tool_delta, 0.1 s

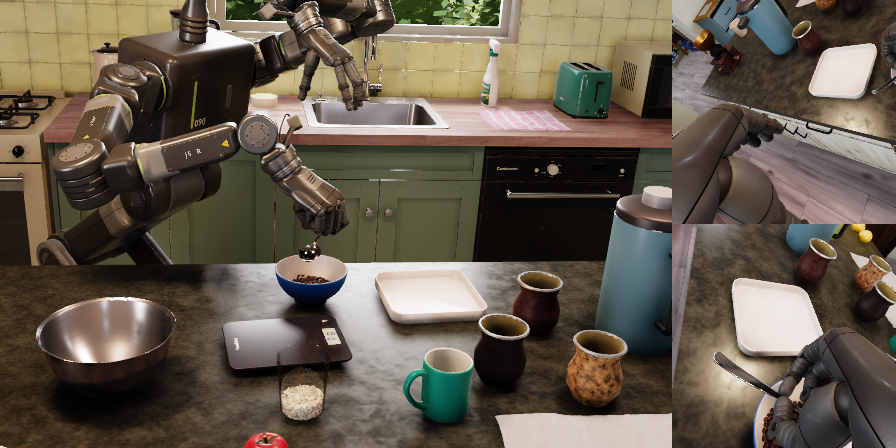R -1 548 1334, 8 98 20, 92 1 -39, 0, tips 17 37 106, 19 52 108, 6 43 67, -10 42 60, -21 40 54. L -5 359 1586, 0 100 0, -84 0 55, 96, tips 15 12 123, 21 -106 124, 4 -106 125, -13 -107 122, -28 -104 102. Camera 650, 1 37 93, 100 -4 0

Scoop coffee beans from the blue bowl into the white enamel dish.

R491503524507503501500t501503498i500497498m500500500r500500500l500500500 L500500500
